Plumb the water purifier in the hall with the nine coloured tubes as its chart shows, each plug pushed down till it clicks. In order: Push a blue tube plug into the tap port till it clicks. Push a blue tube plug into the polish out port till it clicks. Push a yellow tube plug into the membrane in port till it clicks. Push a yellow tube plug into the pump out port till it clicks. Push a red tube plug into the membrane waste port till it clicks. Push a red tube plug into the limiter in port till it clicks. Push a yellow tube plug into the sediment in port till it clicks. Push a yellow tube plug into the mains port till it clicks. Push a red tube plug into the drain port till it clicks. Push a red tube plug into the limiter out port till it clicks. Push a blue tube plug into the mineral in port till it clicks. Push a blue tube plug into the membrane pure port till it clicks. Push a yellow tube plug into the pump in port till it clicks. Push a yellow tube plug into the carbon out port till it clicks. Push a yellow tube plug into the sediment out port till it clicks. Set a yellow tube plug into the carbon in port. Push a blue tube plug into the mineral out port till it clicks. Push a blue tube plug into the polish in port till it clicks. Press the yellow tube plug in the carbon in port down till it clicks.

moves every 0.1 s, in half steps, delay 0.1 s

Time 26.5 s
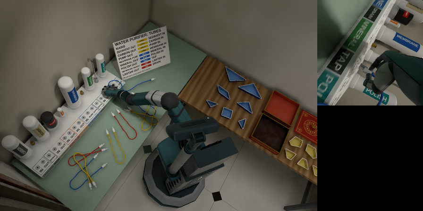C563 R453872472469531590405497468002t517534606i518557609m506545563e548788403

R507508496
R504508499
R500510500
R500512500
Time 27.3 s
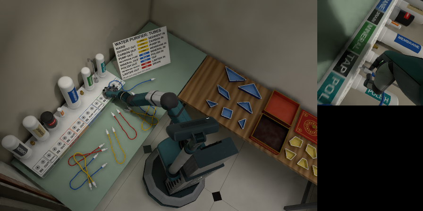C563 R454874472469531590405497468002t516534606i518557609m506545563e547789404

R500512500473506493500
R501512498471508494500
R503512497469510494500
R503512497472510496500
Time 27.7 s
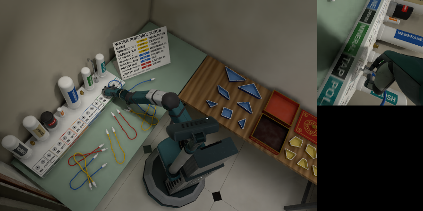C563 R454875472474547584404495473002t515534606i518557609m506545563e548787403

R503514497482506497500
hold
hold
hold
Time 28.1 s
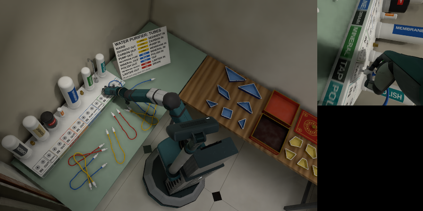C563 R454875471478558578403493478002t515534606i518557609m506545563e549787402

hold
R500512500
Rt506516492
hold
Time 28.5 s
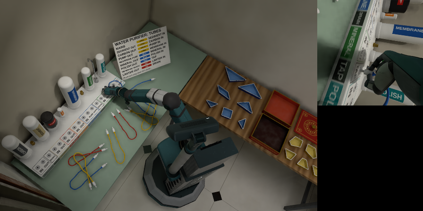C563 R454875471478558578403494478002t514534606i518557609m506545563e549787402

R502512499499500498500
hold
hold
R500504500
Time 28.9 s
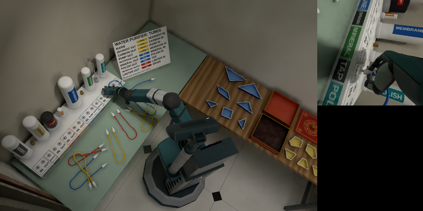C563 R454875471478558578403494478002t515534606i518557609m506545563e549787402

R500496500
R500490500
R502484499
hold
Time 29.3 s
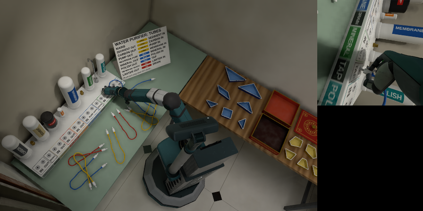C563 R454874471479559578403494478002t518534607i518557609m506545563e551786402

hold
hold
hold
R500498500
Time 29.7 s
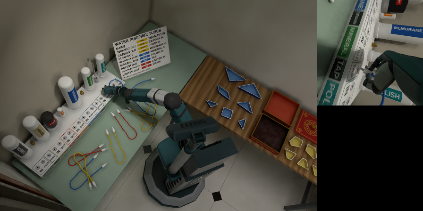C563 R454873471479559578403494478002t518534607i518557609m506545563e551785402

hold
hold
hold
R496504516501500496500
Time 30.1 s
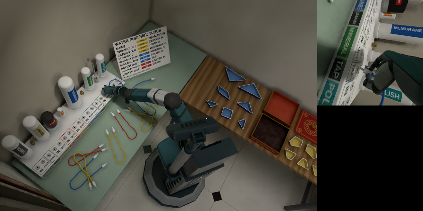C563 R454873471479559578403494478002t518534607i518557609m506545563e551785401

R493506527502500493500
R493508521
R498508507501500498500
R500508500
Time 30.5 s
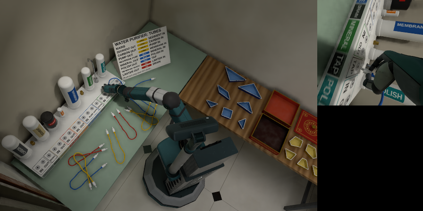C563 R453874475481559579403497478002t518534607i518557609m506545563e549787403

R501510498
R501512496
R503514495
R504514491498500501500
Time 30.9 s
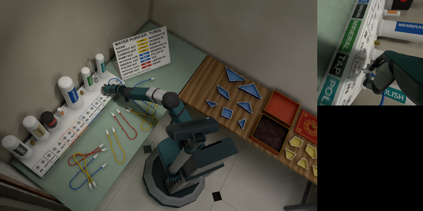C563 R453875475480558579403498478002t518534607i518557609m506545563e549788404

R504514486499500502500
R506514484499500502500
R508514485499500502500
R505514490498500501500
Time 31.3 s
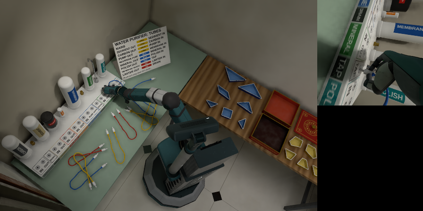C563 R453875472479558579403495478003t516534607i518558609m506545563e549787403

R503512495
hold
hold
R502512499
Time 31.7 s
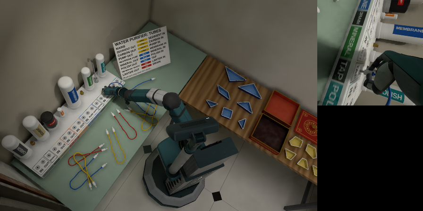C563 R454876471478558578403494478003t516534607i518558609m506545563e549787402

hold
hold
R502504499
R502496499
R500486500
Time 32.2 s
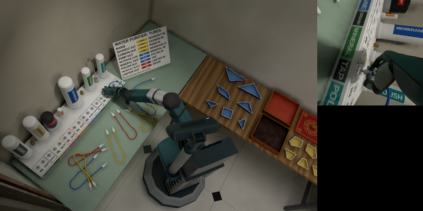C563 R454876471479559578403495478003t517534607i518557609m506545563e550786402

R502482499
R500488500
hold
hold
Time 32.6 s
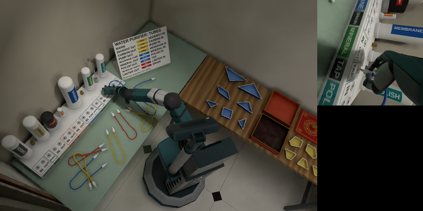C563 R454873471479559578403495478003t518534607i518557609m506545563e551786402

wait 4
R502506501501498496500
R505510503502498491500
R505512503502498491500
R501512502
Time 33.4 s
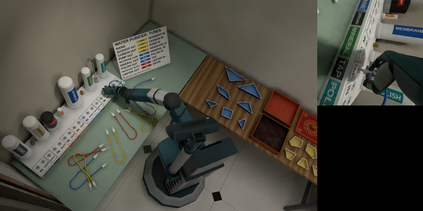C563 R454874471480559578403498477003t518534607i518557609m506545563e550786402

R497512503
R497514503500500500500
R498516501499502502500
R501516496497502505500
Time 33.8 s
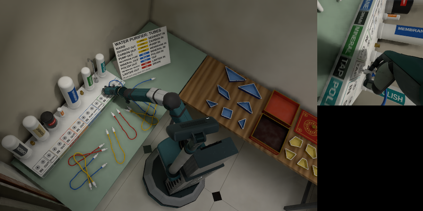C563 R454875472480559579403499476003t517534607i518557609m506545563e550787402

R501516496497502505500
hold
hold
hold
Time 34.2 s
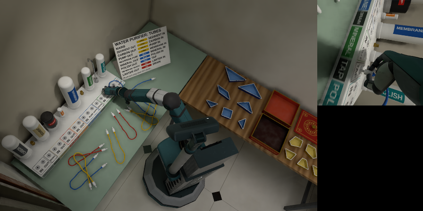C563 R454876472479559578403495478003t516534606i518557609m506545563e549787402

hold
Rt506516492i504483487
hold
hold
R500510500
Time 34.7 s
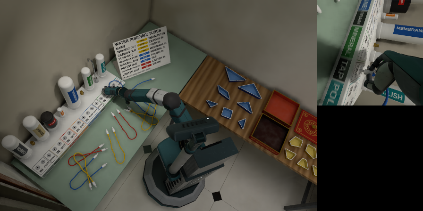C563 R454876472479559578403495478003t516534606i518557609m506545563e549787402

R500506500
R499506502
hold
R497506503
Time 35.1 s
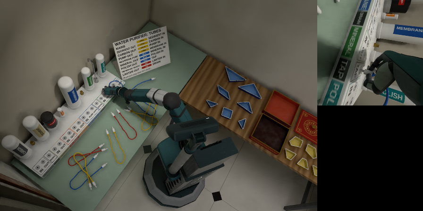C563 R454875472479559578403496478003t517533607i518557609m506545563e550786402

hold
R496506501
R496508501
hold
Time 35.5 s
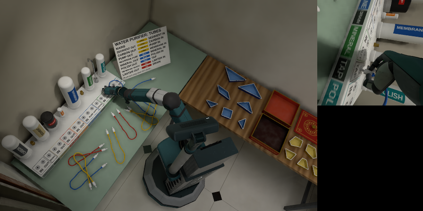C563 R454875472479559578403496478003t517533607i518557608m506545563e549787403

R500512500
R500514500
R502516499
hold
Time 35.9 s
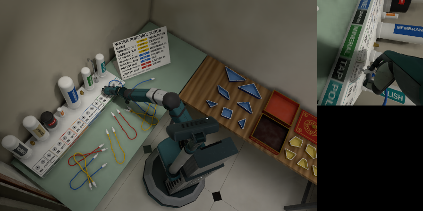C563 R454876472479559578403495478003t517533607i518557608m506545563e549787403

hold
hold
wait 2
R500506500
R500496500502500499500
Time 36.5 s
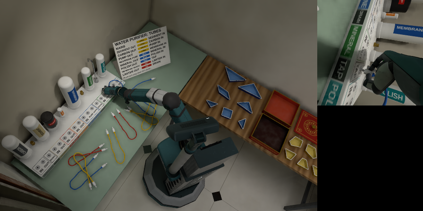C563 R454876472479559578403495478003t517533607i518557608m506545563e549787403

R502494499511496501500
R503494497519492501500
R503496497523492502500
R501498498523492502500
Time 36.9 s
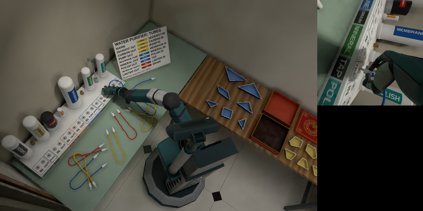C563 R454874472477553581403497474003t519533607i518557608m506545563e550786402

R502500499515496502500
hold
hold
R500500500500500500500
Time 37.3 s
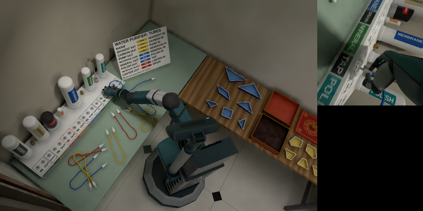C563 R454874472473544586404499471003t519533607i518557608m506545563e549787402

hold
hold
hold
hold
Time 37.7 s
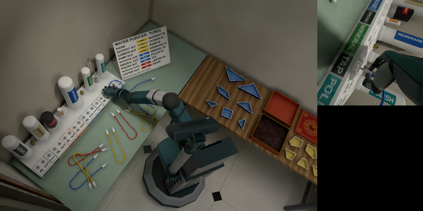C563 R454874472473544586404499471003t520533607i518557608m506545563e549787402

R500502500
R497504505
R495504512
R496504509
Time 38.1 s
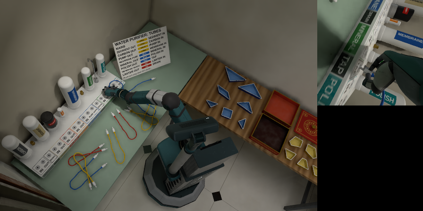C563 R454874472473544586404499471003t520533607i518557608m506545563e549787403

R499502502500500500500
R500500500
hold
hold
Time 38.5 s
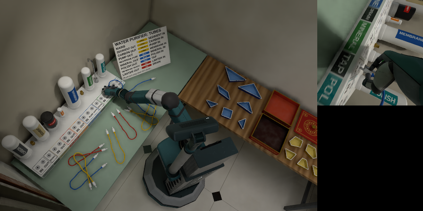C563 R453875473473544586404499471003t520533607i518557608m506545563e548788403

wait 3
R500502500
R500504500
Rt501517491
R502506499
R502508499
R502510499
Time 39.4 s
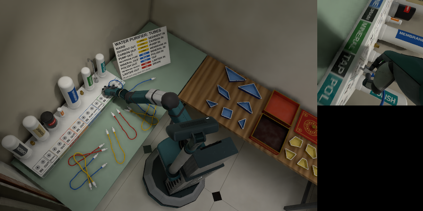C563 R453875473473544586404498471003t519533607i518557608m506545563e548788403

hold
hold
hold
hold
hold
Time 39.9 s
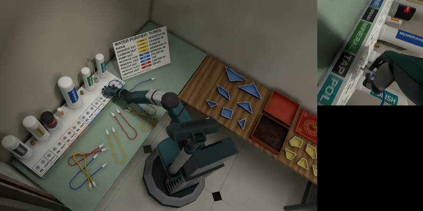C563 R453875473473544586404498471003t519533607i518557608m506545563e548788403

R498502501
hold
hold
R500504500493502498500
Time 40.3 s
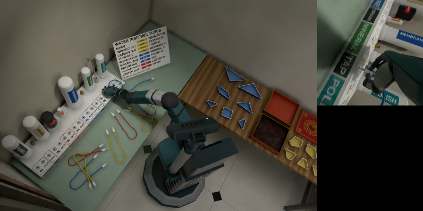C563 R453876473473544586404499471003t518533607i519557608m506545563e548788404

R501506498487504498500
R501506496485504498500
R501506496485506498500
R503508495483506499500
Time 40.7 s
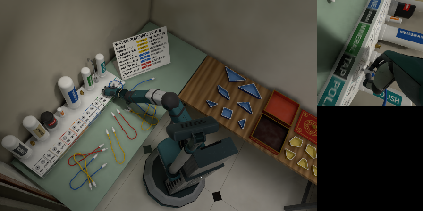C563 R453876472476550583404498473003t518533607i518557608m506545563e548788403

R503506495483506499500
R503504495489504499500
R503504495
hold
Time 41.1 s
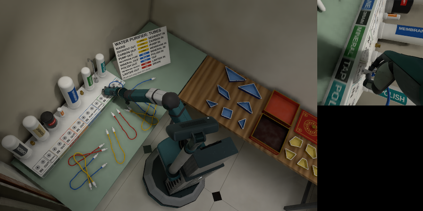C563 R454877472479558579403496477003t518533607i518557608m506545563e549787403

hold
hold
hold
hold
R499510498498502507500
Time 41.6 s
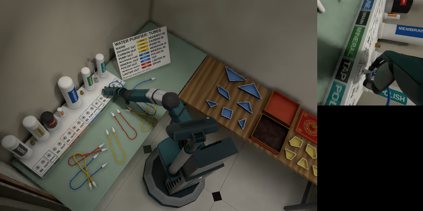C563 R454877472479558578403496477003t518533607i518557608m506545563e549787403

R500518500495506512500
R502522499496504509500
R502526499
R501524498
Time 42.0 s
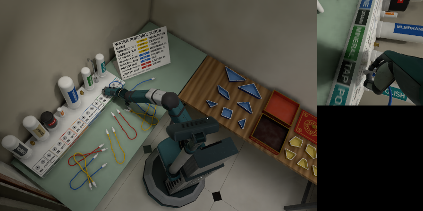C563 R454879472477558578403489480003t516534607i518558608m506545563e548788404

R499522498
hold
Rt504517490i504483489
hold
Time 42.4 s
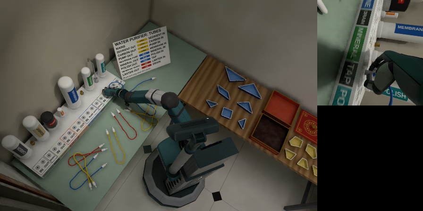C563 R454880472477558578403489480003t515534606i518558608m506545563e547789404

hold
hold
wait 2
R500504500
R500496500
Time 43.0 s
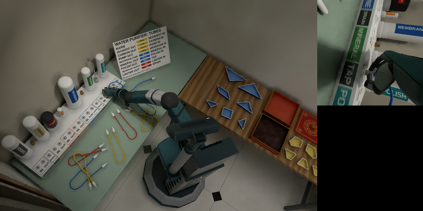C563 R454880472477558578403489480003t515534606i518558609m506545563e547789404

R500494500
hold
hold
hold
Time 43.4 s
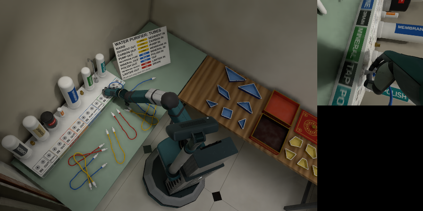C563 R454880472478559578403490479003t516534607i518557609m506545563e548788404

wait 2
Rt502509496i502491495
Rt499500500i500499500
Rt500498500i500502500
Rt500495501i499504499
R500498500t500491500i499512499m500499503
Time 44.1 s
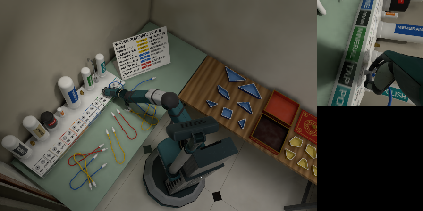C563 R454879471477559578403490479004t516533607i518558609m506545563e548788404

Rt500490501i499510499m500499507
Rt501497499i499506499m500498507
Rm500500506
R503496495m500500505
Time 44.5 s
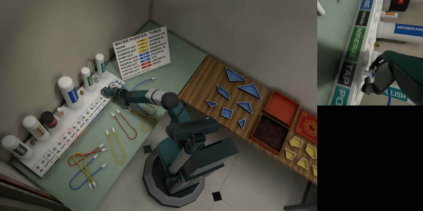C563 R454879471477558578403490479017t516524607i517568608m506543570e548788404

R504490486500498500500
R505486482
R507484479500498500500m500500501
R508482477500498500500
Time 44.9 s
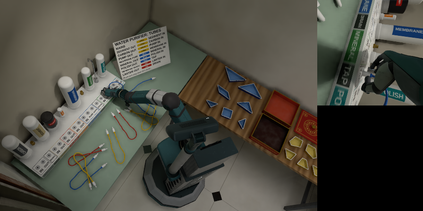C563 R454877469477558578403489479016t517525607i517568607m506543573e549787402

R509478474500498500500
R515474471500498500500
R522468467500496500500
R535470461
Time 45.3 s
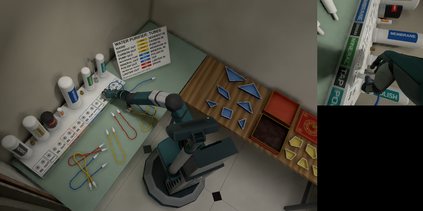C563 R456873464475558577403489477015t517526606i517568607m506543574e553783398

R549476459
R563480457
R574482454
R573484464496502499500
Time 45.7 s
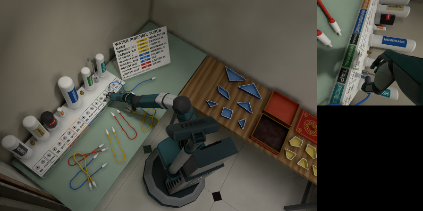C563 R466867455473558577404489475015t517526606i517568607m506543574e563776392

R561486489492508500500
R551488519485516500500
R548490544475524501500
R546490558471530502500
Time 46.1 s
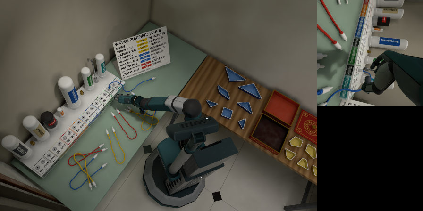C563 R480864451477563575403487481015t517526606i517568607m506543574e574772386

R545492562470532503500
R545494562470532504500
R546494560472532504500
R548496557474532505500
